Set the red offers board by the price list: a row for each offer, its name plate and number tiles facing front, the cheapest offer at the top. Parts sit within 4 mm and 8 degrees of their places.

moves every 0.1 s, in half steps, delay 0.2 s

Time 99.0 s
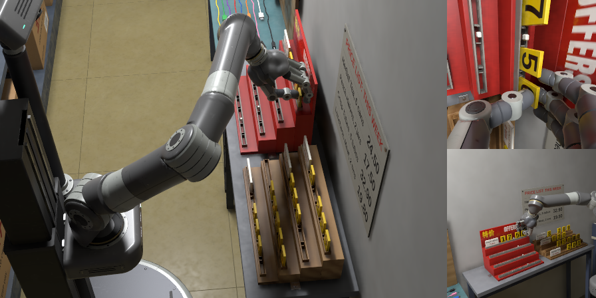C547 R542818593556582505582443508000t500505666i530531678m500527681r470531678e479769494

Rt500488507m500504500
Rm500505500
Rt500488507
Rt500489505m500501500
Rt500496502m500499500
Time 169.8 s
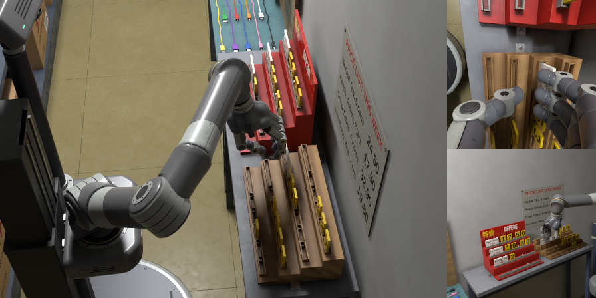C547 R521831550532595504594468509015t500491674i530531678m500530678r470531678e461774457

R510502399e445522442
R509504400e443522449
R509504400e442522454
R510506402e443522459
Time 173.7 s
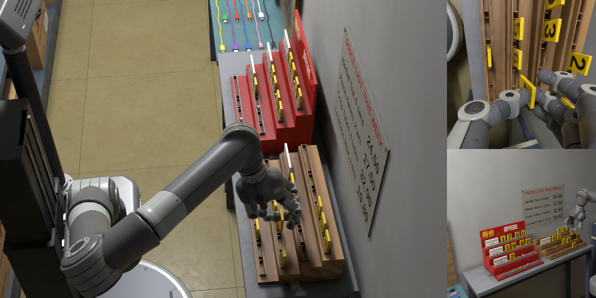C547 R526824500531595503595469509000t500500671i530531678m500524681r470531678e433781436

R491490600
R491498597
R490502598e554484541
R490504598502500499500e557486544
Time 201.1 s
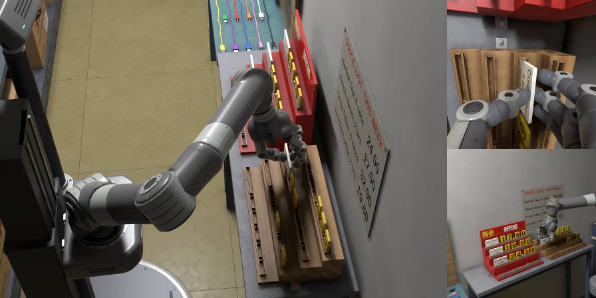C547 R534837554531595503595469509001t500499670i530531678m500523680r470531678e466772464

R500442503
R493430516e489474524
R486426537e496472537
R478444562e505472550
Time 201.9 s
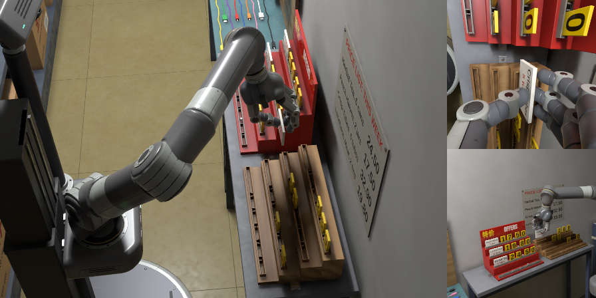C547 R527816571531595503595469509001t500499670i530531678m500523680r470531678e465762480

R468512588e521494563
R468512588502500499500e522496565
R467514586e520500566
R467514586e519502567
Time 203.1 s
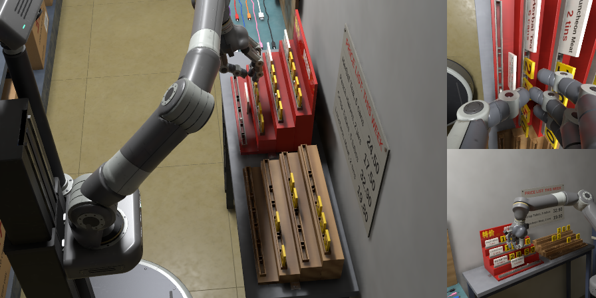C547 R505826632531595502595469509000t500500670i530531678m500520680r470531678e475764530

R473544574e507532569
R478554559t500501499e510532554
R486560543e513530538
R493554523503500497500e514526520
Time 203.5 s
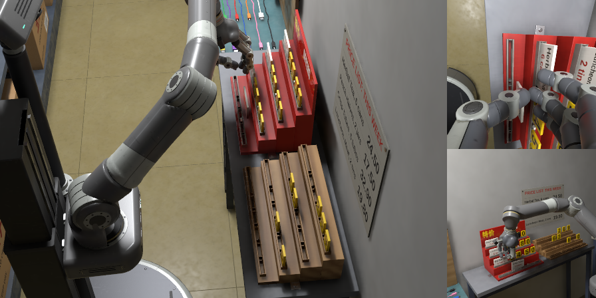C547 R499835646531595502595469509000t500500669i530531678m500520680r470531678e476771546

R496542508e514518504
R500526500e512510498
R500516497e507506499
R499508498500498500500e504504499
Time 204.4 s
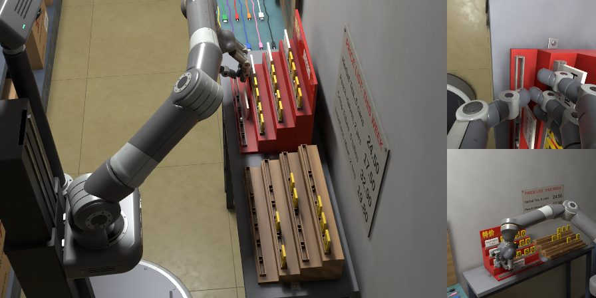C547 R498845650532595503594468509000t500500669i530531678m500520680r470531678e479775549

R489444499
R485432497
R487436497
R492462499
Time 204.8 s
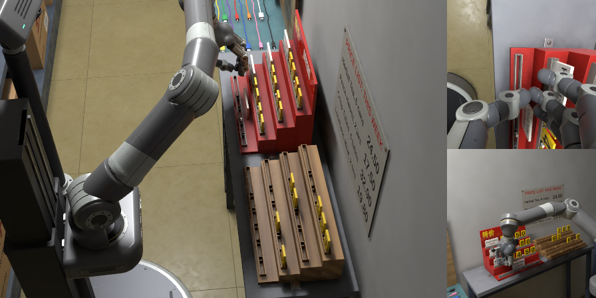C547 R496835650532595503594467509000t500501668i530531678m500520680r470531678e475771549

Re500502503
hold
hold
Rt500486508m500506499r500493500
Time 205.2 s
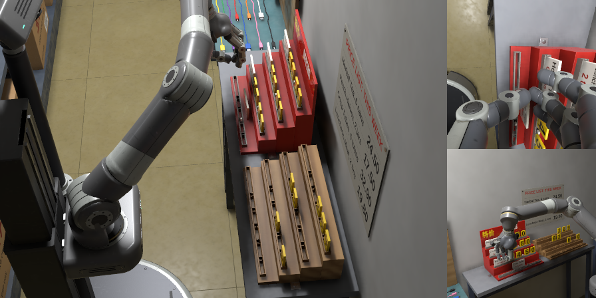C547 R496831649532595503594468509000t500501668i530531678m500520680r470531678e473769549

Rt500484505m500508500r500487496
Rt500479508m500510501
Rt500482505m500511502r500488496
Rt500481504m500511501r500488495
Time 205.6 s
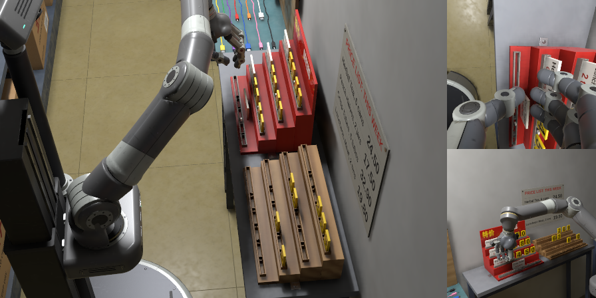C547 R495831649532595503594468509015t500488674i530531678m500526679r470520675e473769549

Rt500483502m500510500r500488495
Rt500484502m500509500r500488495
Rt500484501m500510500r500489494
Rt500484500m500510500r500489494
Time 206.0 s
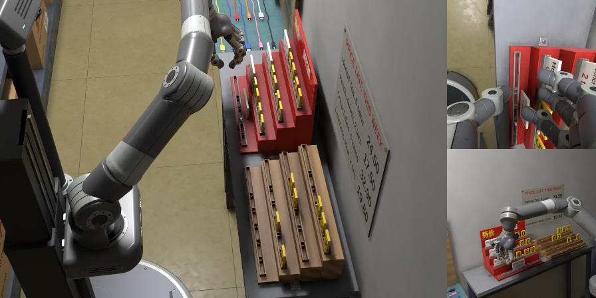C547 R495831649532595503594468509050t500466678i530531678m500539680r470506669e473769549

Rt500485499m500509499r500489493
Rt500486498m500509499r500490493
Rt500486498m500509499r500490493
R500498497500498500500t500488498m500509498r500490492
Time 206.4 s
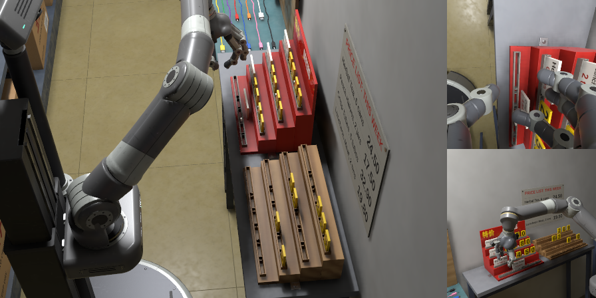C547 R495831649532595503594468509074t500451678i530531678m500549680r470494662e473769549

R504498492496490498500m500509498r500491492
R506500485493480498500r500491492
R508502481492472496500r500491492
R508502478491468495500r500492491
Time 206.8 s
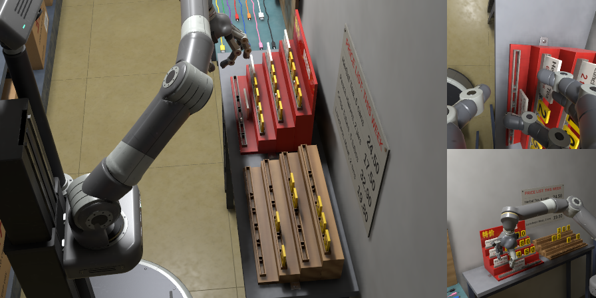C547 R496831648533594503593467517095t500440676i530531678m500559678r470483653e473769547

R506502479489468493500r500494492
R506502482488468494500r500496494
R508504481488468494500r500498495e505498481
R508504481488468494500r500499495e506498479
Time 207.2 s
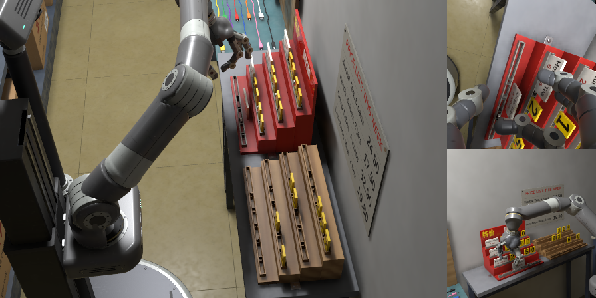C547 R498831643537593504582465545097t500440676i530531678m500560678r470475643e473766542

R508504481488470494500
R506504482488470494500r500499495
R508504481488468494500r500499495
R508504481488468494500
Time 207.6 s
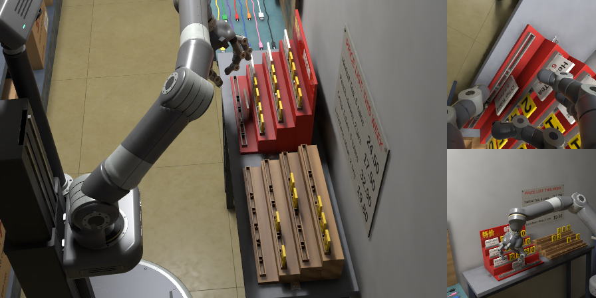C547 R499832639540592505569467564097t500440676i530531678m500560678r470474638e474765537

R508504481488470494500r500500496
R508504481486470496500r500500496e503498482
R508504481486470496500r500500496e505498481
R506506479487470493500r500500496e500494482
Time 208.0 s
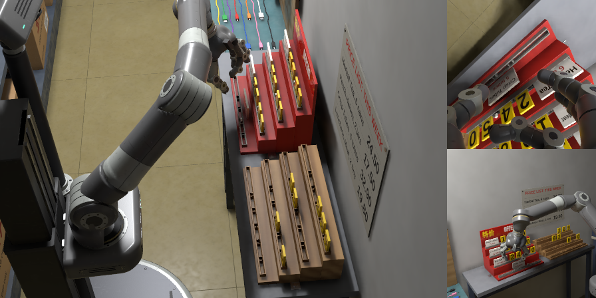C547 R501833635542591506549472582097t500440676i530531678m500560678r470473633e474764533

R505506481487470493500r500500496
R506506482485470494500r500500496
R506504482485470494500r500500496
R508504481485470494500r500500496
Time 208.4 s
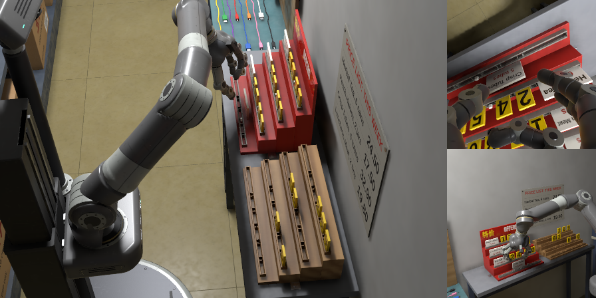C547 R503834631545589506527480594097t500440676i530531678m500560678r470474628e473762528

R508506481485470494500r500500496
R508506481485470494500r500501496e499498480
R506506482485470494500r500501496e502500480
R507506484488474494500r500501496
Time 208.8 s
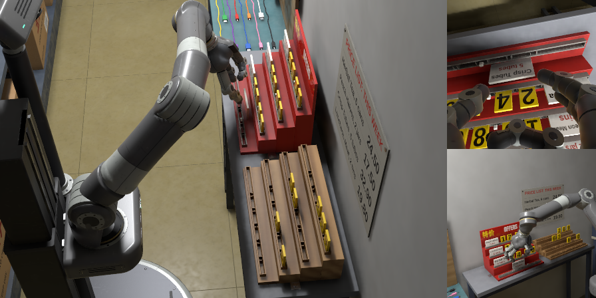C547 R504836627548588507503490599097t500440676i530531678m500560678r470474623e473761524

R503506487491482495500
R502506490493490498500
hold
hold
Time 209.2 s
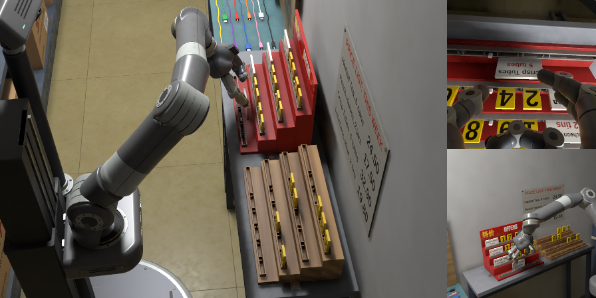C547 R505837624550586508487498599097t500440676i530531678m500560678r470475619e472760521

hold
hold
R506516498
R510530497
R512534498
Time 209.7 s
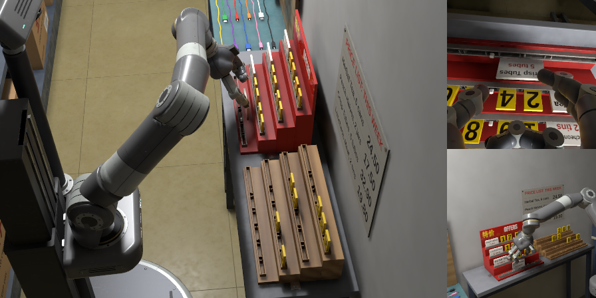C547 R506838624549587508487499599097t500440676i530531678m500560678r470475619e473761521

R507530499
R506526501
R506520501
R503514500e511510501
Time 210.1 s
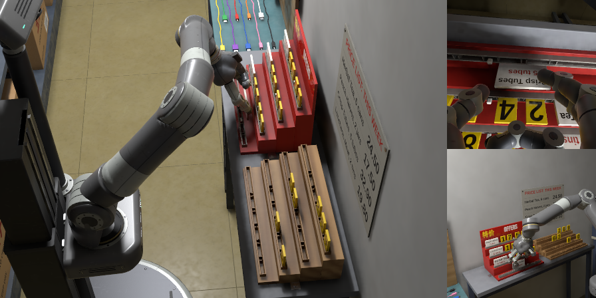C547 R508845623549587507488499599097t500440676i530531678m500560678r470475619e475763522

R502508499
R503504500
R502502499
R500502500
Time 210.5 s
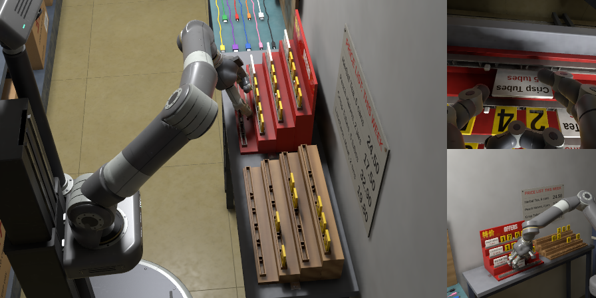C547 R509848624549587508487499599097t500440676i530531678m500560678r470475619e477764522

hold
R500500500
hold
Rt500506500m500495500
hold
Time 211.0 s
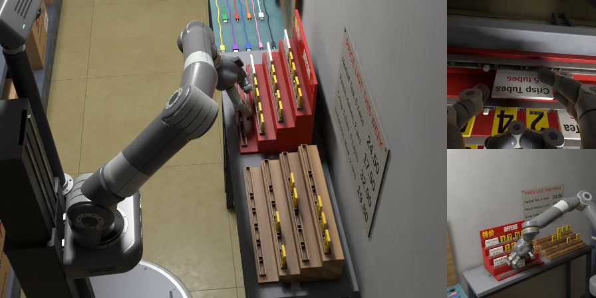C547 R509848624549587508487498599097t500440676i530531678m500560678r470475619e477764522

Rt500505500m500495500
Rm500495500
Rm500495500
Rt500502500m500495500
Rt500503500m500495500
Rt500504500
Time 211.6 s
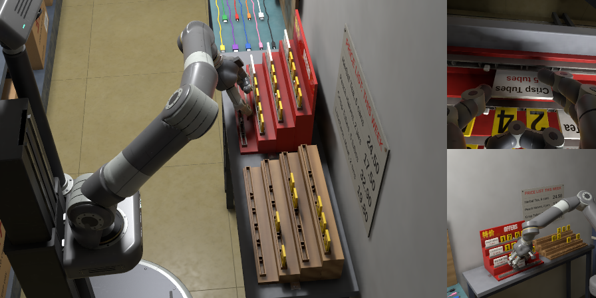C547 R509848624549587508487498599086t500445676i530531678m500555678r470475619e477764522

Rt500505500
hold
Rt500506500
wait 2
R500488500
R498476501
R496468511500502500500
R493466523
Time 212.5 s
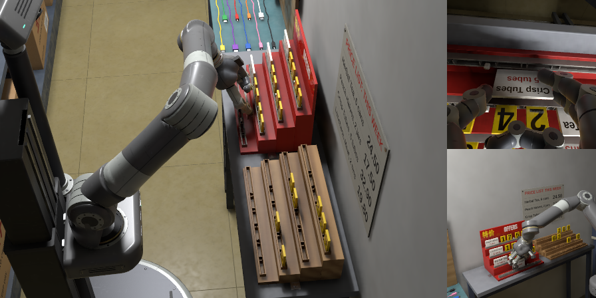C547 R509845624549587508487498599086t500446676i530531678m500556678r470475619e476763522

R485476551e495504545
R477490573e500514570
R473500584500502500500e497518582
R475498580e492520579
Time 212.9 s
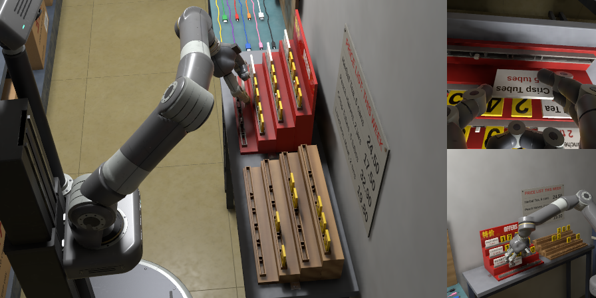C547 R505841637549587507489499599086t500446676i530531678m500556678r470475619e475764532

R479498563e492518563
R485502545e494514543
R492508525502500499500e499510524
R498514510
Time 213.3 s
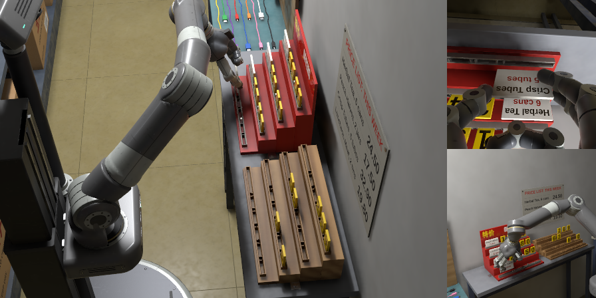C547 R501840649549587506489499599086t500446676i530531678m500556678r470475619e473768547

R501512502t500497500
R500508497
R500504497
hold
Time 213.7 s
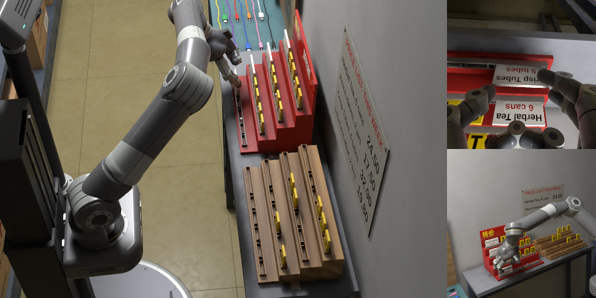C547 R501843650549587507490498599079t500448676i530531678m500551678r470475619e473769548

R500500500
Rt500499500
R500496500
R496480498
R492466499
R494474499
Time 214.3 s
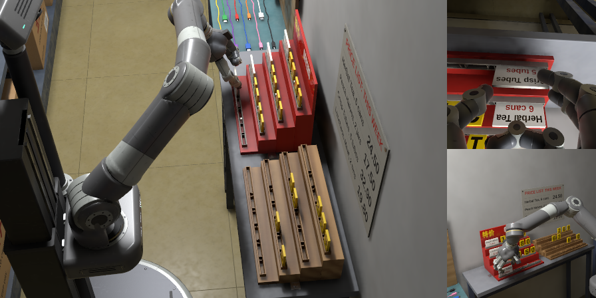C547 R501843650549587507489498599081t500446676i530531678m500551678r470475619e473768547

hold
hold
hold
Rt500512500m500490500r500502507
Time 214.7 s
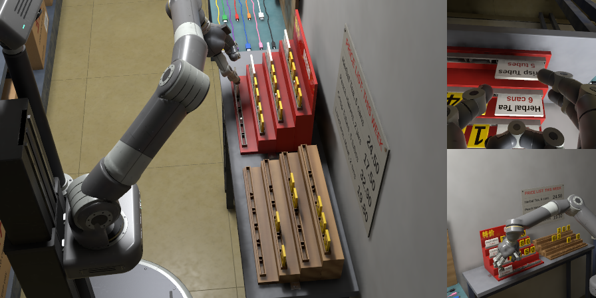C547 R500838650549587507489498599081t500446676i530531678m500551678r470475619e472767547

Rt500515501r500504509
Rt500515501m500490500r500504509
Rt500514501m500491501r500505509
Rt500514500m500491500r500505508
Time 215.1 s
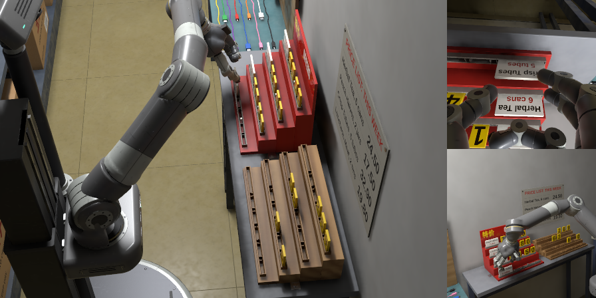C547 R500838650549587507489498599061t500457677i530531678m500542678r470478627e471767547

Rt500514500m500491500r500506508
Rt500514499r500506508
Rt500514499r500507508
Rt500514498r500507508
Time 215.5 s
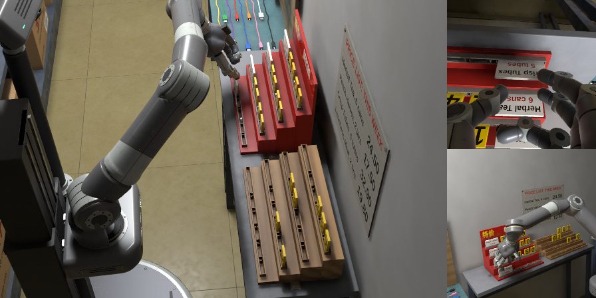C547 R500838650549587507489498599037t500472677i530531678m500532678r470484636e471767547

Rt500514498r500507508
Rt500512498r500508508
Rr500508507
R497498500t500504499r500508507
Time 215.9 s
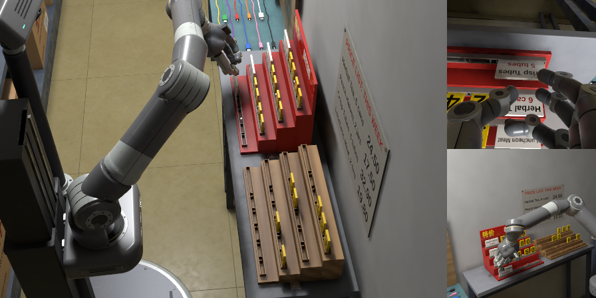C547 R500838650549587507489498599020t500487675i530531678m500531678r470492646e471767547

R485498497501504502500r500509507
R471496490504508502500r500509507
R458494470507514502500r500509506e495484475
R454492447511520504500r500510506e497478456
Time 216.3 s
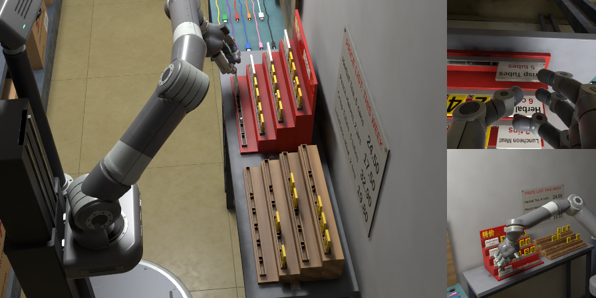C547 R496838649549587507492497600016t500491674i530531678m500531678r470502655e470766547

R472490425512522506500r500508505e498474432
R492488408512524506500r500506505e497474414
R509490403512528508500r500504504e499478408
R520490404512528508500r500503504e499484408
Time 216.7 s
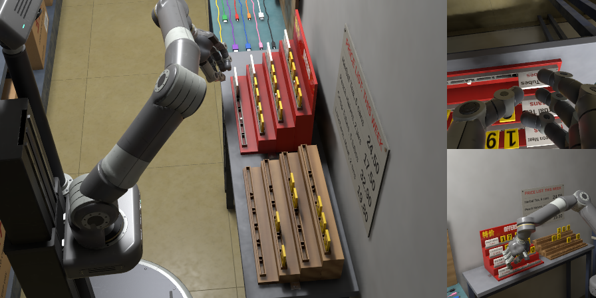C547 R490836631547588507512486598016t500491674i530531678m500531678r470512662e470760532

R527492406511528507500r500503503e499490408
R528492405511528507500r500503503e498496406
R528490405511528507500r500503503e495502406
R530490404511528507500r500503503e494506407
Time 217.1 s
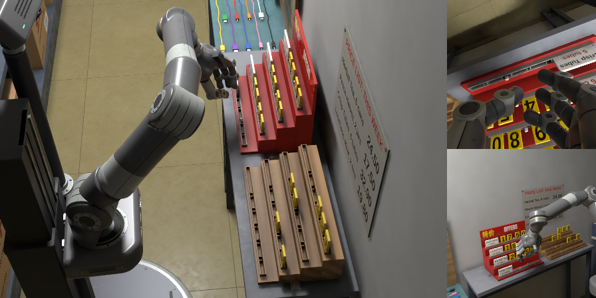C547 R495834612545589506530478593016t500491674i530531678m500531678r470515665e470758510

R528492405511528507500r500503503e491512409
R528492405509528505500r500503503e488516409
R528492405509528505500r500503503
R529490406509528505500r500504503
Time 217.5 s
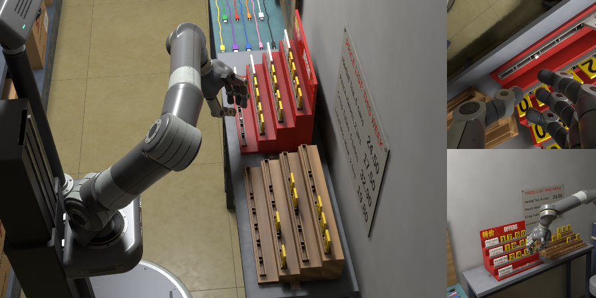C547 R501832591542591506549472582016t500491674i530531678m500531678r470519669e468761489

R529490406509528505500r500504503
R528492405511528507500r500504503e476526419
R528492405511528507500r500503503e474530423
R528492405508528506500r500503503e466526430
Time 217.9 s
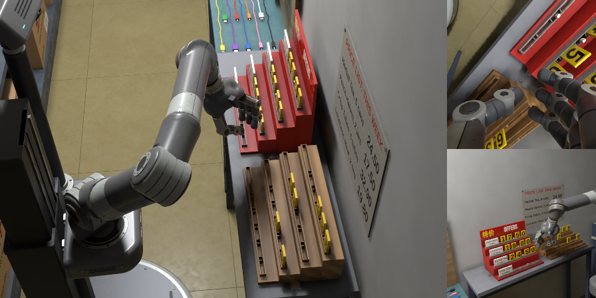C547 R507830570539592505567468567016t500491674i530531678m500531678r470523673e463766469

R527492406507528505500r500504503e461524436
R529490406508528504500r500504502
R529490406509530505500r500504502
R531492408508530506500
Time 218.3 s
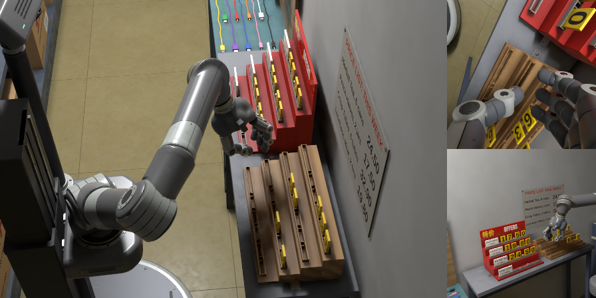C547 R513828549536593505580466549016t500491674i530531678m500531678r470528676e454773453

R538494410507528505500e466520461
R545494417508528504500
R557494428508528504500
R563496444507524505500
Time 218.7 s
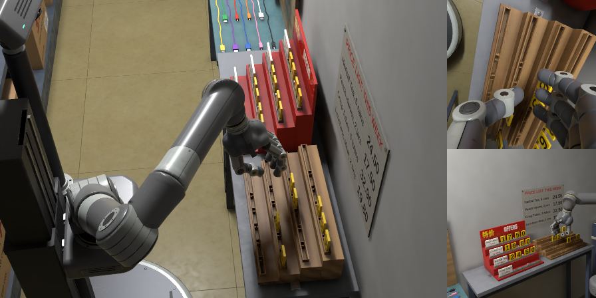C547 R523826527533594504591467524016t500491674i530531678m500531678r470530678e446777444

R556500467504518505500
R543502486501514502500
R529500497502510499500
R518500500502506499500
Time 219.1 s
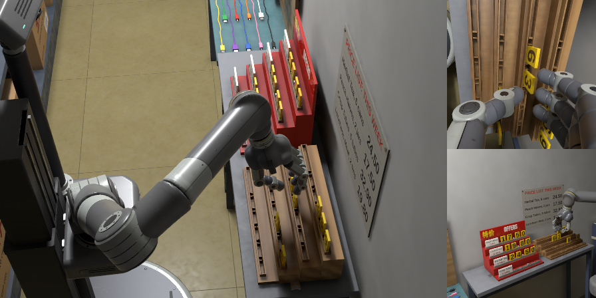C547 R533826521530595503594469512016t500491674i530531678m500531678r470530678e448777445

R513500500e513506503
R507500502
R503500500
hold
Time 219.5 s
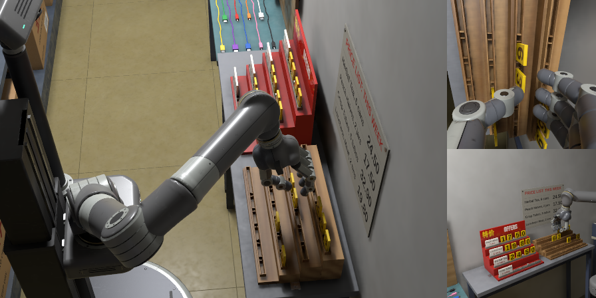C547 R536826521531595503595469509016t500491674i530531678m500531678r470530678e451778446

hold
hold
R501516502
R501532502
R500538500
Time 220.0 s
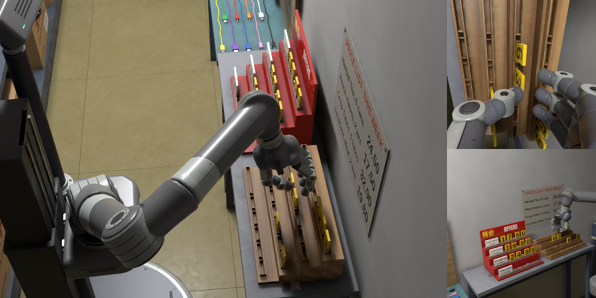C547 R537828521531595503595469509016t500491674i530531678m500531678r470530678e451778446

R500534500
R500528500
R500522500
R498514501
